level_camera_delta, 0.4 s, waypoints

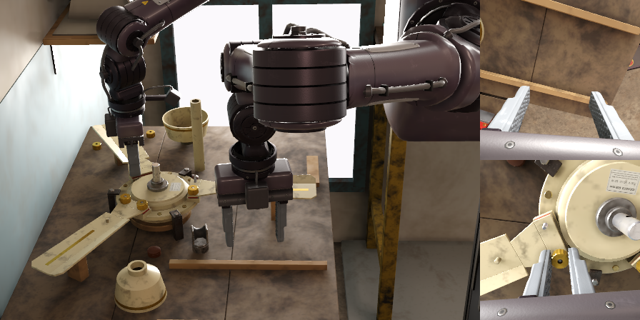R -230 783 1328, 0 100 0, 16 0 -99, 19. L 0 719 1000, 0 100 1, 99 0 12, 67. Base. Camera 861, -2 50 86, 100 3 0

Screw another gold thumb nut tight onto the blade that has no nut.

R500500500500554500515 L500500500500500500500 B500500500
